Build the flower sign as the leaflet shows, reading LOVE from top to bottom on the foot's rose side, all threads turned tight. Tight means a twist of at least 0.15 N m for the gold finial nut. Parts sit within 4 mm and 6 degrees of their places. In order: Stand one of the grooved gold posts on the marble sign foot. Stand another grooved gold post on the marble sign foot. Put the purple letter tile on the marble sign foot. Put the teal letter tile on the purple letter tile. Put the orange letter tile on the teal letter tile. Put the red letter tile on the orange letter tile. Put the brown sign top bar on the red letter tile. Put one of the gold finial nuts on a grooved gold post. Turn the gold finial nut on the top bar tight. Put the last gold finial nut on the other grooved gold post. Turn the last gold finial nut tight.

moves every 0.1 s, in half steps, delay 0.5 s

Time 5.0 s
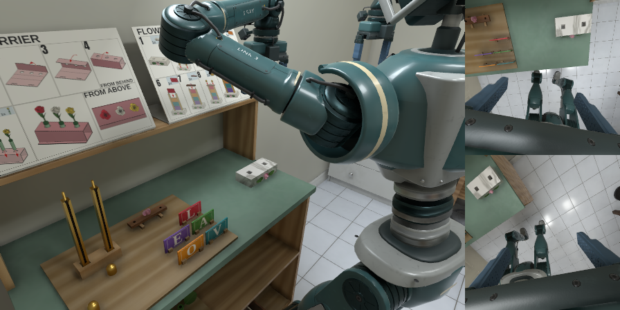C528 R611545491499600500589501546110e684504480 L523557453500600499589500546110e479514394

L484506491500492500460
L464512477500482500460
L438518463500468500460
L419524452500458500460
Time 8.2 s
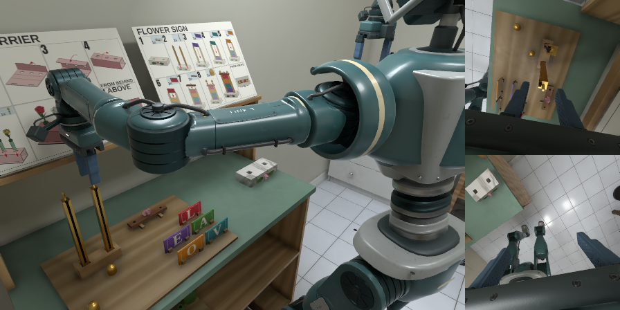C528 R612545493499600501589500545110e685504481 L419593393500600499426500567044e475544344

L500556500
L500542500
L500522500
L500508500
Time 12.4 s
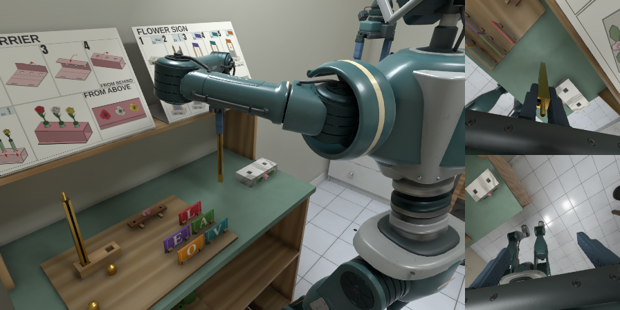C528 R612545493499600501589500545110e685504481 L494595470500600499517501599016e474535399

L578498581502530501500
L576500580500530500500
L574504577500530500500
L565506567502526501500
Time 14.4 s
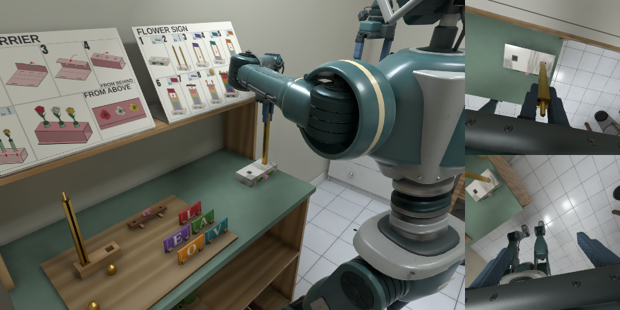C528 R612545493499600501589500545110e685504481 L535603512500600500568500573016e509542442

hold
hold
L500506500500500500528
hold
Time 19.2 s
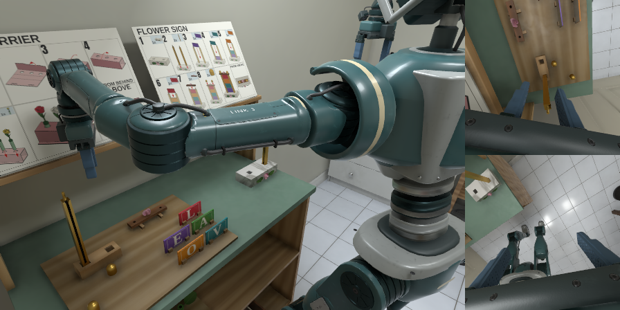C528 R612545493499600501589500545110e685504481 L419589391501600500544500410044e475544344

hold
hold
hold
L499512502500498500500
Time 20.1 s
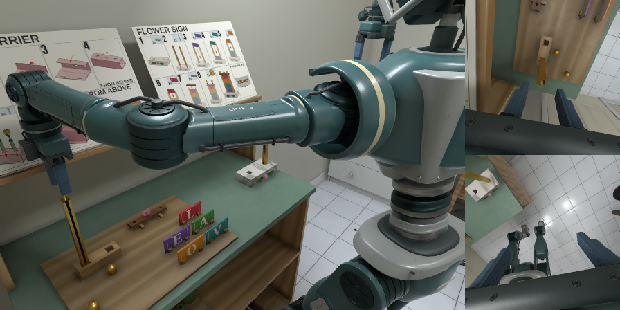C528 R612545493499600501589500545110e685504481 L408592381500600500574500433044e474543346

L500542500
L499530502
L500516500
hold
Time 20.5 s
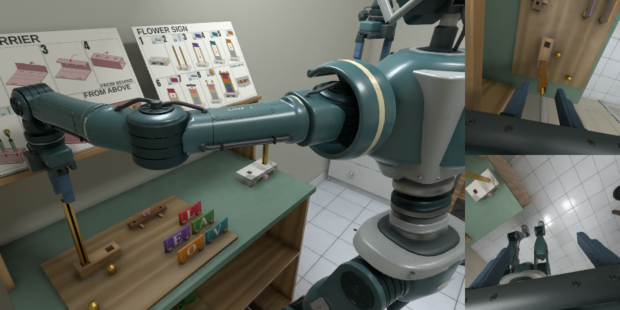C528 R612545493499600501589500545110e685504481 L408599382500600501575500434044e474544346

hold
L500500500500498500460
L500500500500498500460
L500500500500500500460
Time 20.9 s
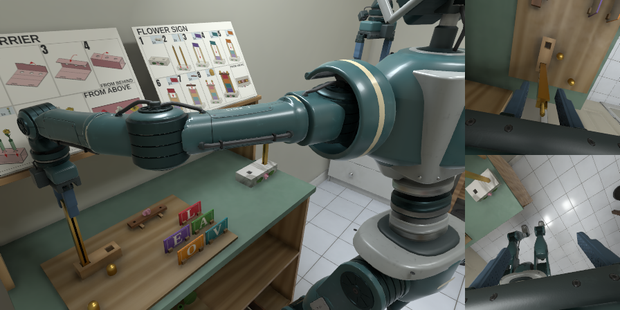C528 R612545493499600501589500545110e685504481 L408608382500600501575500434044e474545347

hold
hold
hold
hold
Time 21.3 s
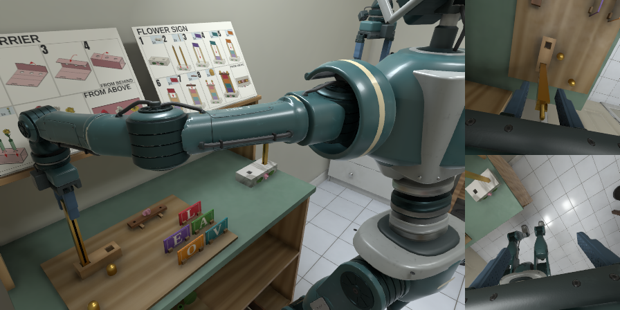C528 R612545493499600501589500545110e685504481 L408609382500600501575501434044e474545347

hold
L500480500
L501460503
L507438508500508500500
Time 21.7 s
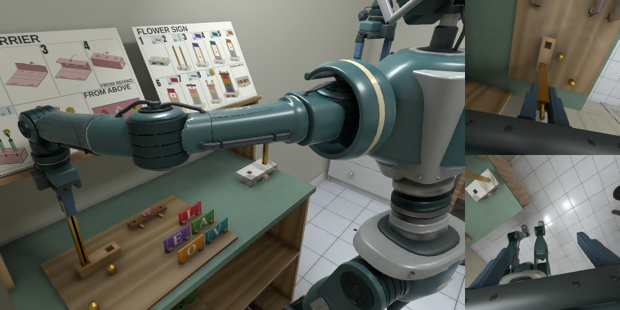C528 R612545493499600501589500545110e685504481 L408609382500600501576501435016e474545347

L517432519500520500500
L535452536500542500500
L550480554500564500500
L559498561500574500500
L562500565500576500500
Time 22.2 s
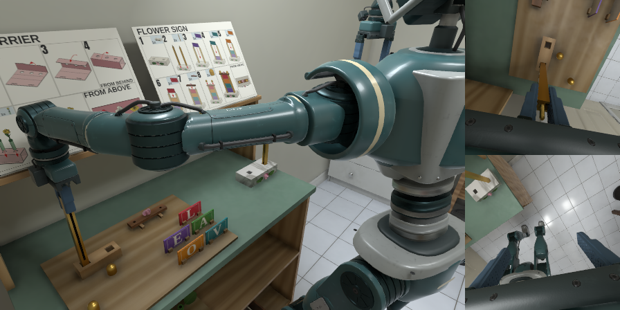C528 R612545493499600501589500545110e685504481 L408605382500600501576500435016e474545346

L562500565500576500500
L562500565501576498500
L560500564501576498500
L560498564500576500500
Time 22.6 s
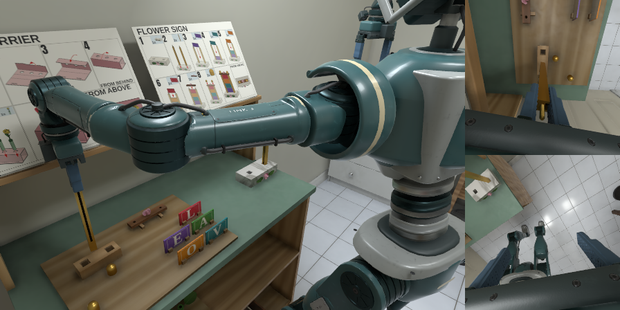C528 R612545493499600501589500545110e685504481 L413596387500600501560501420016e475544344

L560498564500574500500
L561500562498574499500
L561500562498576499500
Re500500500 L560498564500576500500e489490531
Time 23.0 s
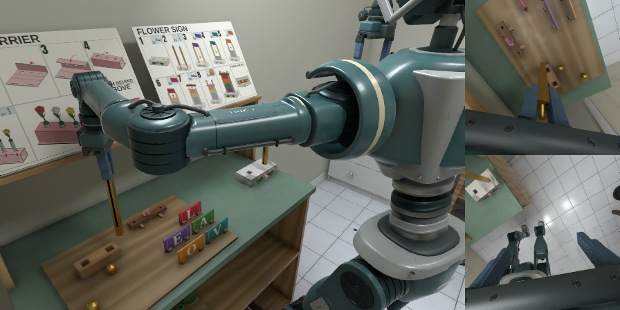C528 R612545493499600501589500545110e685504481 L428596402500600501502501400016e475544344

L560498564500576500500
L560498564500574500500
L561502562500574500500
L560500564501574498500
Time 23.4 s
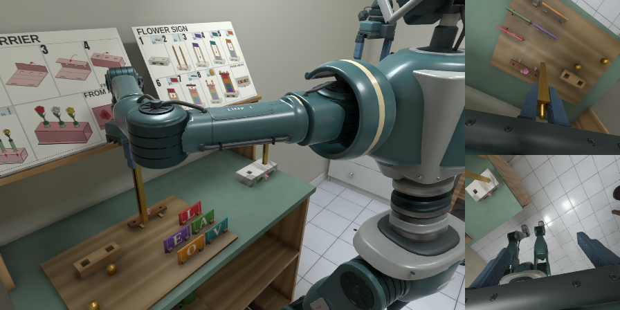C528 R612545493499600501589500545110e685504481 L441596415500600500449500414016e474544348

L560498564501576498500
L563498563500576500500e492490558
L561498562500576500500e495486562
L561498562500574500500
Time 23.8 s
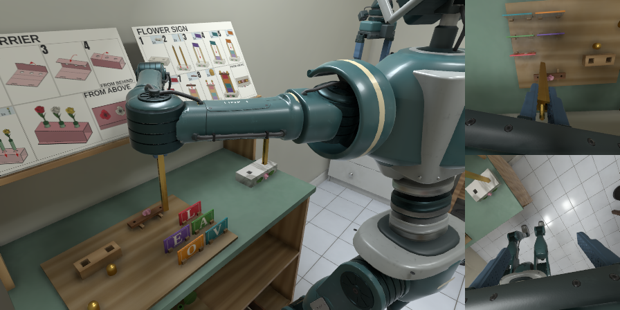C528 R612545493499600501589500545110e685504481 L454596428500600500411500453016e471542355

L560500564500576500500
L562498565500576500500
L562500565500576500500
L561500562500576500500
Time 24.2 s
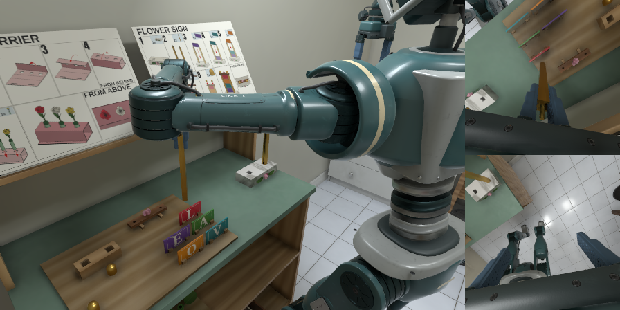C528 R612545493499600501589500545110e685504481 L466596441500600500400500507016e469541366

L561498562500574500500
L561498562500576500500e517492572
L563500563500576500500e522490575
L561500562500576500500
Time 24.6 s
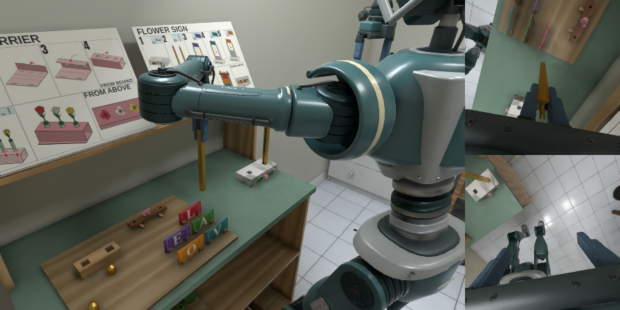C528 R612545493499600501589500545110e685504481 L479595454500600500418500558016e469539380

L561500562500576500500
L560498564500576500500
L560498564500574500500
L561498562500574500500
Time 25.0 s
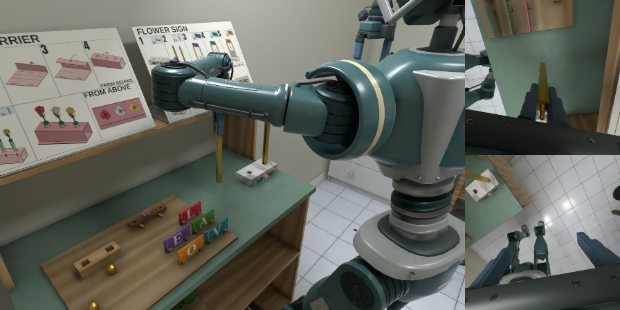C528 R612545493499600501589500545110e685504481 L492595467500600500461500592016e472538395

L559502559500572500500
L553506553500566500500
L533518535500542500500
L514526515500520500500
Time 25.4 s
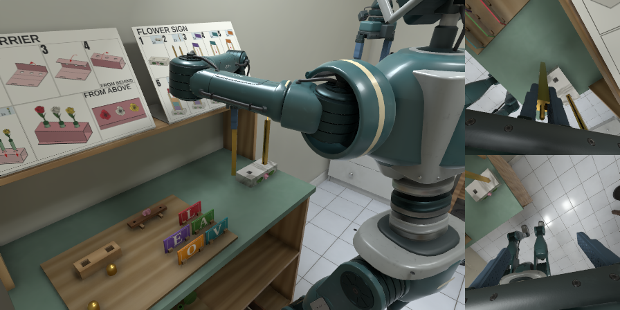C528 R612545493499600501589500545110e685504481 L505596480500600500514500599016e478538411

L502522504
hold
L500500500
hold
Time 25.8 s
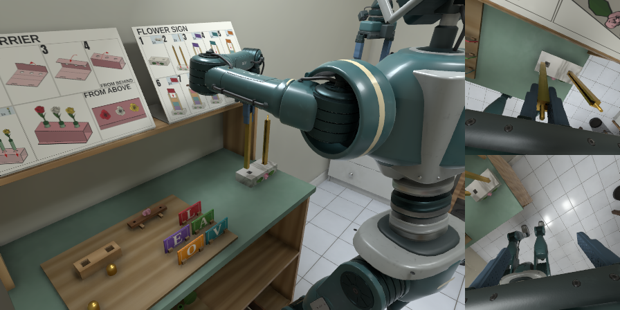C528 R612545493499600501589500545110e685504481 L517596493500600499561501579016e487539424

hold
hold
hold
L498498499
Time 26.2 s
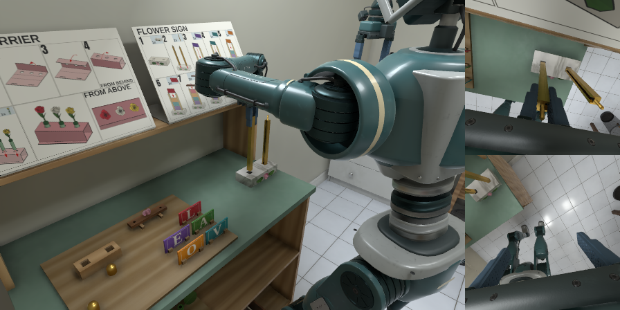C528 R612545493499600501589500545110e685504481 L519600495500600499568500573016e489541427

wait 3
L500508500501502498500
L501516498
L501522498
L500524500
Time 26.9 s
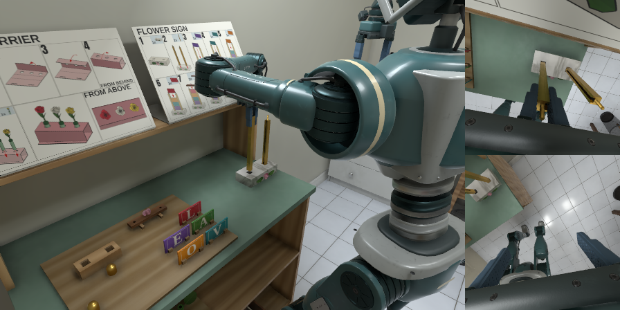C528 R612545493499600501589500545110e685504481 L519600495500600499568500573016e489541426

L500530500
L500536500
L500532500
L500522500
L500510500
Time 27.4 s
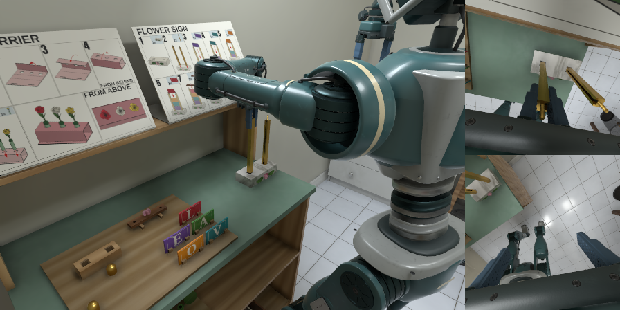C528 R612545493499600501589500545110e685504481 L519602494501600500568500573016e489542426

hold
hold
hold
L501502498500500500528
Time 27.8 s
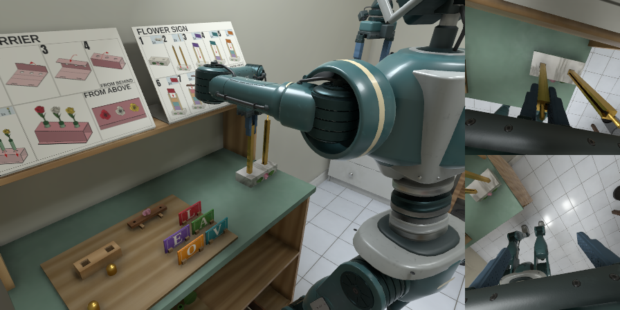C528 R612545493499600501589500545110e685504481 L518609495501600500568500573016e489546426

hold
hold
hold
hold
hold
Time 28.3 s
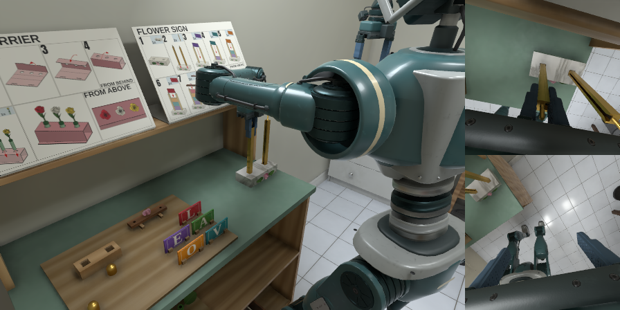C528 R612545493499600501589500545110e685504481 L518611495501600500568500573016e489546426

L500490500
L500472500
L499448502
L499426502
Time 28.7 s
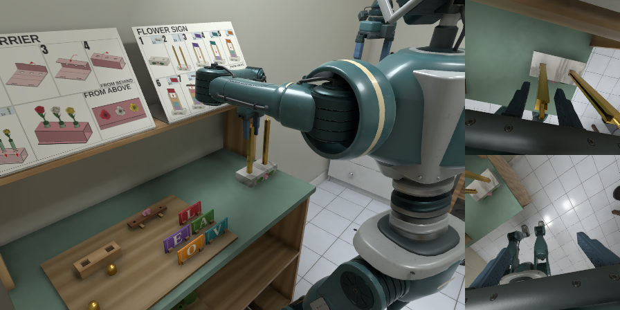C528 R612545493499600501589500545110e685504481 L519611494501600500568500573044e489546426

L494424490500494500500e492454486
L483440470500484500500e476464466
L467476444500472500484e460484445
L455516426500462500500
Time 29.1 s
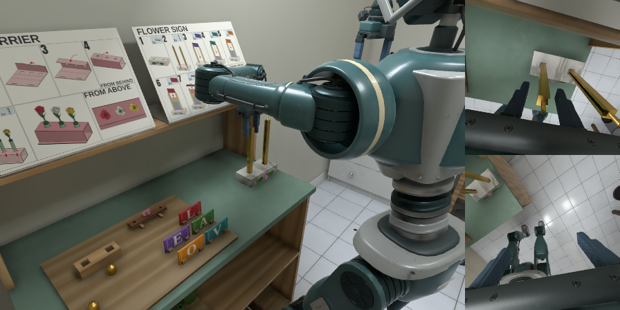C528 R612545493499600501589500545110e685504481 L519607494501600500568500573044e489545426

L447542415500456500500
L446550412500454500500
L447550410498454499500
L445550411498454499500
